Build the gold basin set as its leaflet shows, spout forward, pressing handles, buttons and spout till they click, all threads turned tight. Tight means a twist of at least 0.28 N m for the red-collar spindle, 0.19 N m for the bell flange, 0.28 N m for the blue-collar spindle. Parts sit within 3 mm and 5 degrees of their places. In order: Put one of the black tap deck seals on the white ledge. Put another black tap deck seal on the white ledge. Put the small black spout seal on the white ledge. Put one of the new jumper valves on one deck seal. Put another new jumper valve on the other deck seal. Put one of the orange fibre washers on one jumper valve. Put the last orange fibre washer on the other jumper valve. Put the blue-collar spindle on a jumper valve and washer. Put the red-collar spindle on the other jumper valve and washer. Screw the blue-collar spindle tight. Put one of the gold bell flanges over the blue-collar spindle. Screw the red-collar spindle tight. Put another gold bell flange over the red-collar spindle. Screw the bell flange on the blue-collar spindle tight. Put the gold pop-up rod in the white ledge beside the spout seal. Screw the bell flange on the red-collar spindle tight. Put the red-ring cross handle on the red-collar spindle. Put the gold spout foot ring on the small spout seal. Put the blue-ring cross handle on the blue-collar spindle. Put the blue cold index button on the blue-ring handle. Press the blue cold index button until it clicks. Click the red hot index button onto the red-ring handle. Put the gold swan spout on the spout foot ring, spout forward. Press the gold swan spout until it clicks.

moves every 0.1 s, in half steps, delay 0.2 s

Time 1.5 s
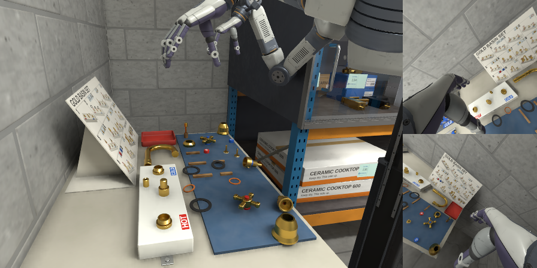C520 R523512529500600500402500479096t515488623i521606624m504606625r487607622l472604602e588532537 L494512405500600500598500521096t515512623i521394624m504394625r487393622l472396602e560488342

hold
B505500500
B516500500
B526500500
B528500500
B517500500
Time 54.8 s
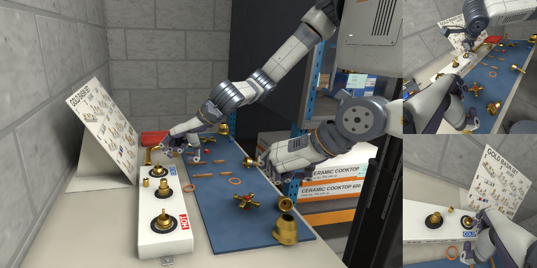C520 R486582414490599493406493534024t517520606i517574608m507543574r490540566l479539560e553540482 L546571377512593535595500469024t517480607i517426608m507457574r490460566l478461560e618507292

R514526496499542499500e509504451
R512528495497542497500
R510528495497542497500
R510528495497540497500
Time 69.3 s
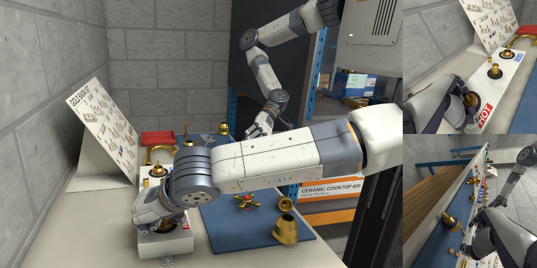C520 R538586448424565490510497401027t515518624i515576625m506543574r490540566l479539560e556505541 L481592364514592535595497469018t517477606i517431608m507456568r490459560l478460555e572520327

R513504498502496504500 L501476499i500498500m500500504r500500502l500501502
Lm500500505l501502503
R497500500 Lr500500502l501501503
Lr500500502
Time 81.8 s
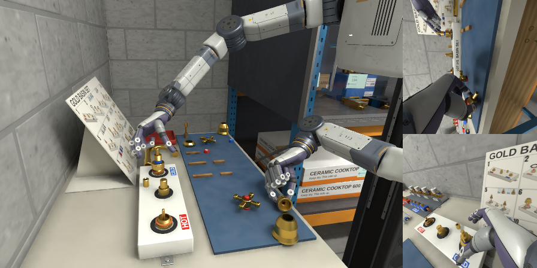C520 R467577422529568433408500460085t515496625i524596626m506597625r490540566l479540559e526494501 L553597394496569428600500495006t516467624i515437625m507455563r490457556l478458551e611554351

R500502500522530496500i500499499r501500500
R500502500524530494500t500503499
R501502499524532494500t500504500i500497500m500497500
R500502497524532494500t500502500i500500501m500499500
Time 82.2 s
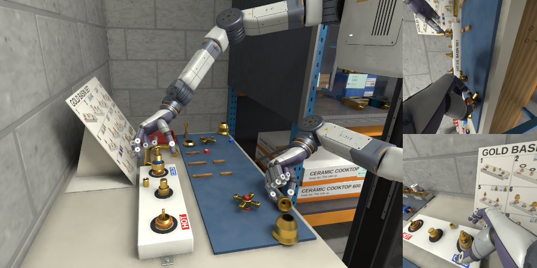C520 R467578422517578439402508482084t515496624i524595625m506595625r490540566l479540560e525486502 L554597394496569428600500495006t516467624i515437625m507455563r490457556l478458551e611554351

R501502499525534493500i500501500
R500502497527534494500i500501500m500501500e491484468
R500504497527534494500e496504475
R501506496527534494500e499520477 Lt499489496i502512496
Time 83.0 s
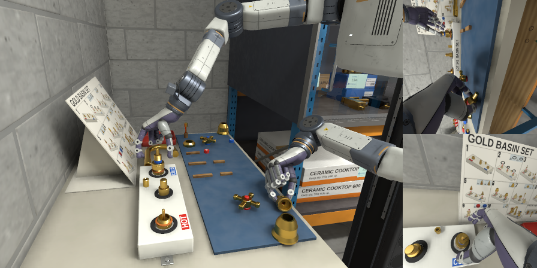C520 R466580423501593464406513531080t515499624i524594625m506594625r491540566l479540560e522485491 L554597394496569428600500495006t514467624i515437625m507455563r490457556l478458551e611554351

R498502496525532496500
R498502496524530494500
R498504496522530493500e505528443
R499504499521530495500
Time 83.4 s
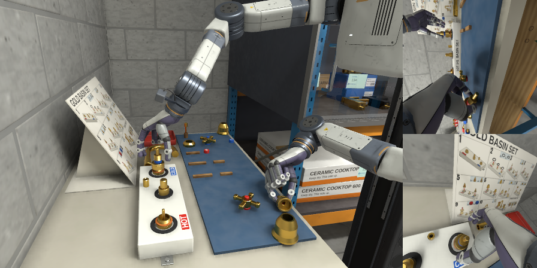C520 R466580423498598480416509553080t515499624i524594625m506594625r491540566l479540560e522486479 L554597394496569428600500495007t515468624i515437625m507455563r490457556l478458551e611554351

R499504499520528496500 L500500500
R499502499520524496500
R500502497515520498500
hold
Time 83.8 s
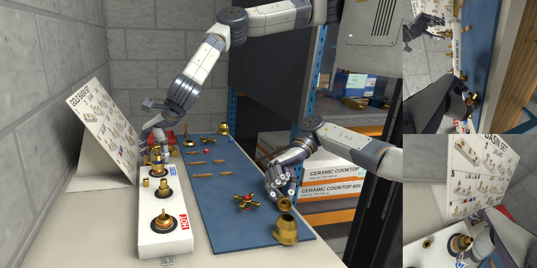C520 R466581423499600493427504568080t515499624i524594625m506594625r491540566l479540560e523491471 L554597394496569428600500495007t515468624i515437625m507455563r490457556l478458551e611554351

R499500499503504500500
hold
R500500500
hold
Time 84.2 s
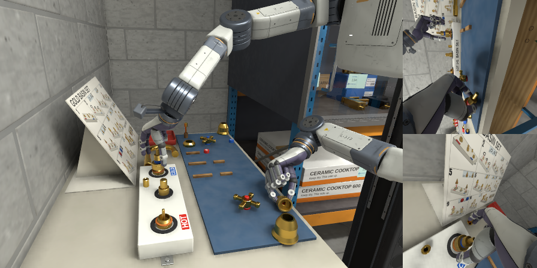C520 R466581423500600500433500574080t515499624i524594625m506594625r491540566l479540560e525493464 L554597394496569428600500495007t515468624i515437625m507455563r490457556l478458551e611554351

R499510501
R495522503
R480524504
R462514504
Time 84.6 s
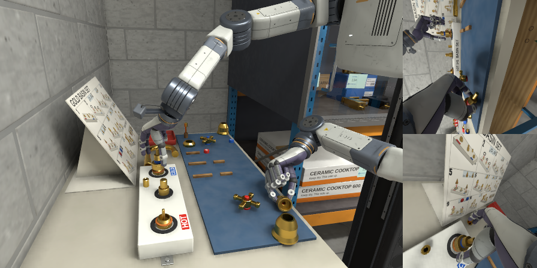C520 R465582423500600500433500574080t515499624i524594625m506594625r491540566l479540560e525493464 L554597394496569428600500495007t515468624i515437625m507455563r490457556l478458551e611554351

R457502512
R463500523t500504500
R478500537t499506501
R491500543t497508501
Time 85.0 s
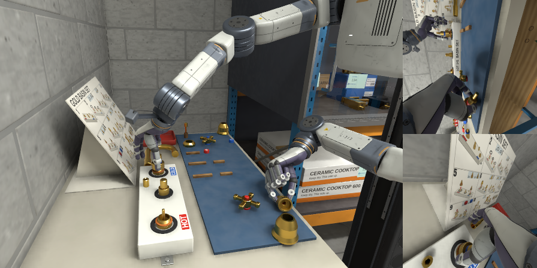C520 R459585424500600499433501574086t517494624i524594625m506594625r491540566l479540560e527498459 L554597394496569428600500495007t515468624i515437625m507455563r490457556l478458551e611554351

R507500544t493508501
R522502536t491506501
R535502521t486503500
R543504500
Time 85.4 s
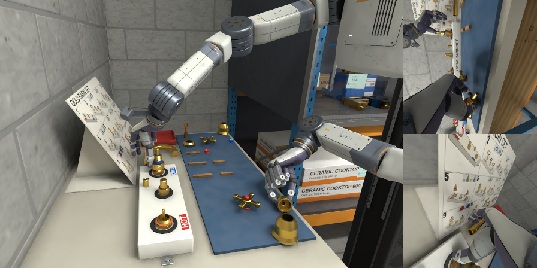C520 R457585429500600499434500575079t526500624i524594625m506594625r491540566l479540560e526497464 L553597394497569428600500495007t515468624i515437625m507455563r490457556l478458551e611554351

R537504480t487493498
R526504465t492488498
R509504460t497486498
R494502459t500486499
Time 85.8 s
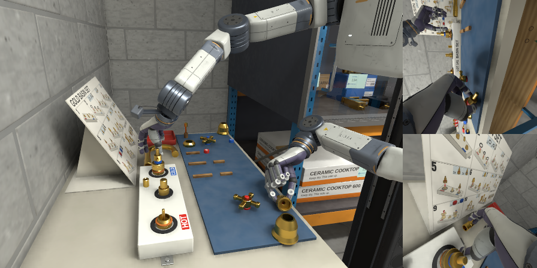C520 R463585432500600500434500575068t511511625i524594625m506594625r491540566l479540560e524495470 L554597394496569428600500495007t515468624i515437625m507455563r490457556l478458551e611554351

R477500472t505490500
R467500483t508496501
R463500505t511500502
R465500525t513505502
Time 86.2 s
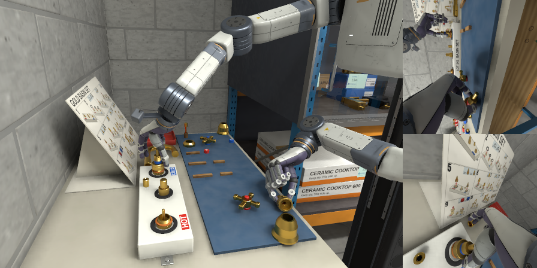C520 R463585425500600500433500574085t501494622i524594625m506594625r491540566l479540560e526497464 L554597394496569428600500495007t515468624i515437625m507455563r490457556l478458551e611554351

R475502540t513509502e496494513
R491502546t506512502
R512502540t499511502
R528502528t494508501
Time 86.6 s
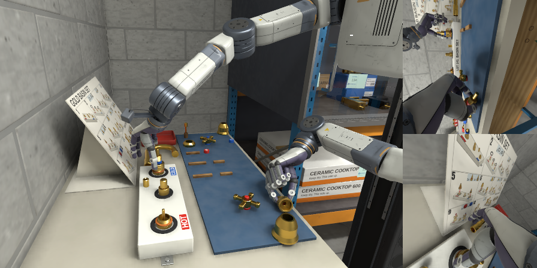C520 R457585426500600499433501574089t521491623i524594625m506594625r491540566l479540560e527499461 L554597394496569428600500495007t515468624i515437625m507455563r490457556l478458551e611554351

R539502513t489506501
R541506499t485501501
R536508478t484493500
R526506462t484487499 Lt502493498
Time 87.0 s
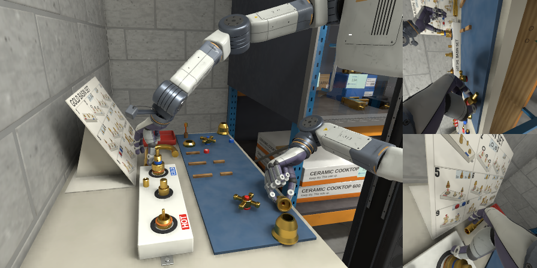C520 R459584432499600499434500575071t531509624i524594625m506594625r491540566l479540560e525496468 L553597394496569428600500495007t515468624i515437625m507455563r490457556l478458551e611554351

R513506453t486481498
R499506450t494476498
R481506461t499474497
R468502476t508480498
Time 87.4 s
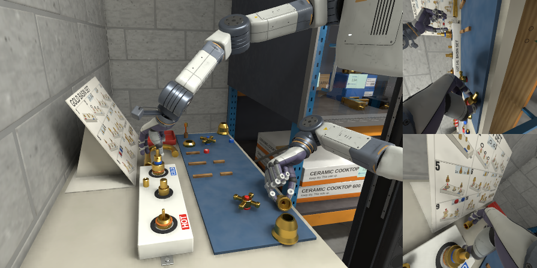C520 R463585429500600500434500575066t502513624i524594625m506594625r491540566l479540560e526497466 L554597395496569428600500495007t516468624i515437625m507455563r490457556l478458551e611554351

R462502501t514491500
R466504523t513498501
R477504528t514504503 L496502502
Rt512509503
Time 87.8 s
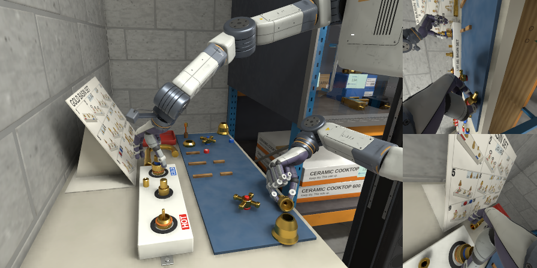C520 R460585424500600499432501573094t502485619i524594625m506594625r491540566l479540560e527499461 L554596394496569428600500495007t516468624i515437625m507455563r490457556l478458551e611554351

Rt504512503
Rt499511503
Rt497511502
Rt496512502
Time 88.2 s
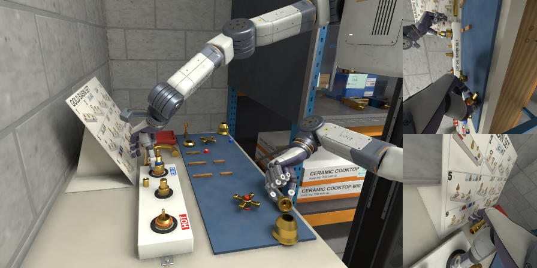C520 R457585427500600499433501574090t524490622i524594625m506594625r491540566l479540560e527499461 L554597394496569428600500495007t516468624i515437625m507455563r490457556l478458551e611554351

R501502501t495510501
R505502488t493506501
R506502487t492504500
R503502503t490502500
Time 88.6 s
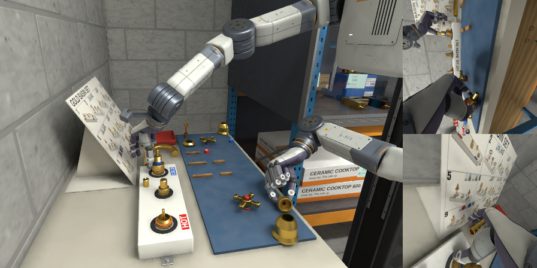C520 R457586428500600499433500575079t524500624i524594625m506594625r491540566l479540560e527499461 L553597394496569428600500495007t516468624i515437625m507455563r490457556l478458551e611554351

R501502523t490498499
R508502534t489497499e485482540
R520502534t487496499
R534502522t486494499 Lt500492498
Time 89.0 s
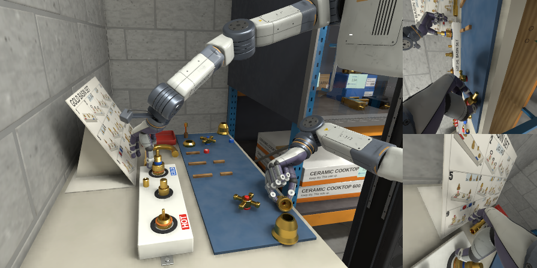C520 R456586428500600499434500575074t521505625i524594625m506594625r491540566l479540560e527499463 L553597394496569428600500495007t516468624i515437625m507455563r490457556l478458551e611554351

R540502503t489492499 Lt501490498i502509498
R536500484t494491499 Li502509497
R527500470t498491499 Lt501489497i502510497
R511500464t501493499 Lt501490497i501511497
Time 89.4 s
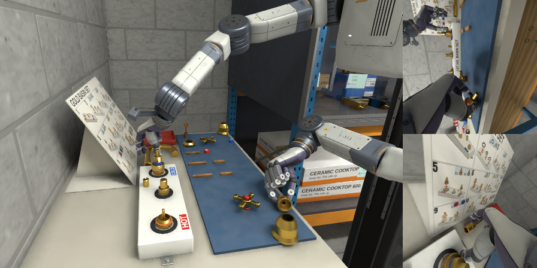C520 R461586433500600500434500575074t508506624i524594625m506594625r491540566l479540560e525496469 L553597394497569428600500495007t515468624i515437625m507455563r490457556l478458551e611555351

R500502467
Rt505498500
Rt507500501
Rt509501501
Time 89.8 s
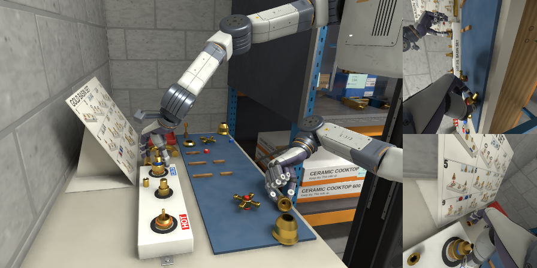C520 R464586427500600500433500574084t504496622i524594625m506594625r491540566l479540560e525497466 L554597394496569428600500495006t515467624i515437625m507455563r490457556l478458551e611555351

Rt511502502
R497500500t512504502
R487500496t511505502
R477500490t510507502
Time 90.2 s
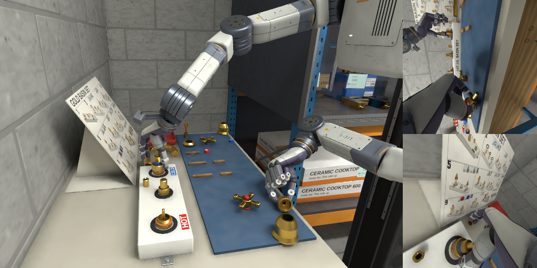C520 R464586426500600500433500574085t509495623i524594625m506594625r491540566l479540560e526497465 L554597394496569428600500495006t515467624i515437625m507455563r490457556l478458551e611555351

R467500495t508509501
R463500505t505511501
R475500510t500510501
R489500509t498507501
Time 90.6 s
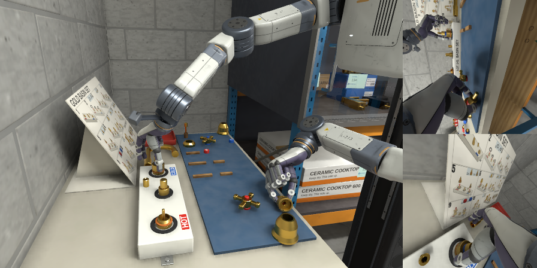C520 R460586424500600499433500574083t522496624i524594625m506594625r491540566l479540560e527499460 L554597394496569428600500495006t515467624i515437625m507455563r490457556l478458551e611555351

R499500504t496504501
Rt495502500
Rt493500500
R499502504t492498500
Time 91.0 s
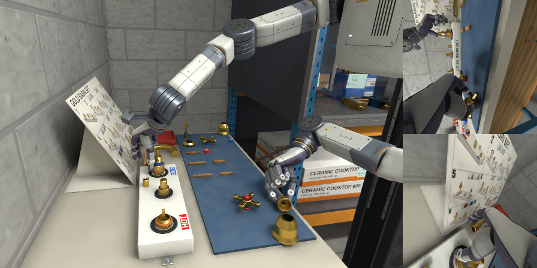C520 R458586425500600499433500575075t523504625i524594625m506594625r491540566l479540560e528500459 L553597394496569428600500495006t515467624i515437625m507455563r490457556l478458551e611555351

R494500513t490497499
R494500522t489496499
R499500528t489497499
R505500531t488498499
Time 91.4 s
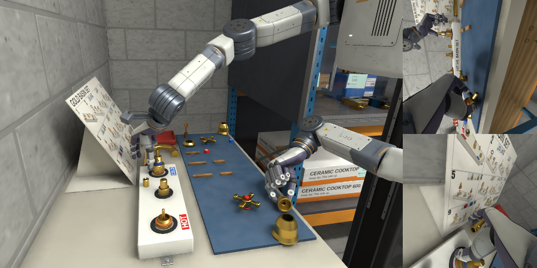C520 R457586426500600499433500575078t521502625i524594625m506594625r491540566l479540560e527500460 L553597394496569428600500495006t515467624i515437625m507455563r490457556l478458551e611555351

Rt485499499
Rt484498499 Lt502488496i502512496
Rt484495498
Rt489493498
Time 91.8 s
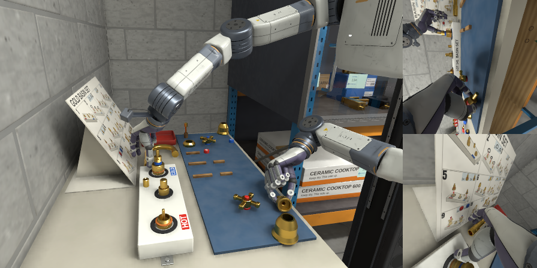C520 R456586431499600500434500575075t517504625i524594625m506594625r491540566l479540560e526499464 L553597394497569428600500495006t515467624i515437625m507455563r490457556l478458551e611555351

Rt492491498
Rt496490498
Rt497488498
Rt503496499i500495500m500495500
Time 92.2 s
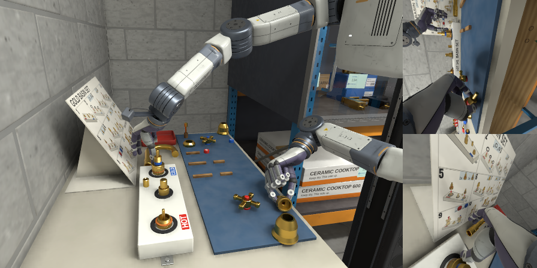C520 R457586431500600500434500575073t508506624i524594625m506594625r491540566l479540560e526499465 L553597394496569428600500495006t515467624i515437625m507455563r490457556l478458551e611555351

R498502493t506499500
R488502489t507500500i500495500
R487502475t506503501m500497500
R496500459t503513500i500494500m500494500r500500497l500500498
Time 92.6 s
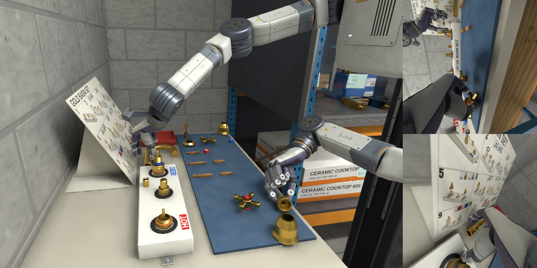C520 R456586431500600500433500574069t510506624i523590625m506590625r491540566l479540560e527500463 L554597394496569428600500495006t515467624i515437625m507455563r490457556l478458551e611555351

R513500453t501500500i500499500m500499500r499500500l500499500
R526500456i500501500
R538500472r500500502e498506514
R542500486500498500500t500504500i500495500m500495500
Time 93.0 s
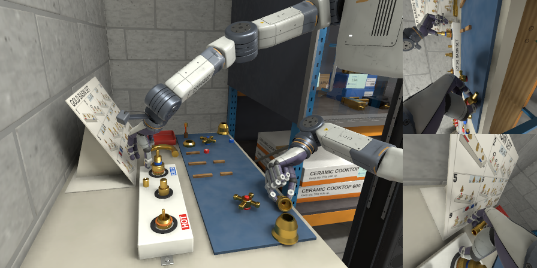C520 R456586424500600500433500574058t515513625i523586625m506586625r490540564l479539558e529502456 L553597394496569428600500495006t515467624i515437625m507455563r490457556l478458551e611555351

R541500499500486500500t500505500i500495500m500495500
R537500501500472500500t500500499m500495500
R527500500500462500500t499498500i500495500m500496500
R515502498500460500500t499506500i500497500m500498500r500500499
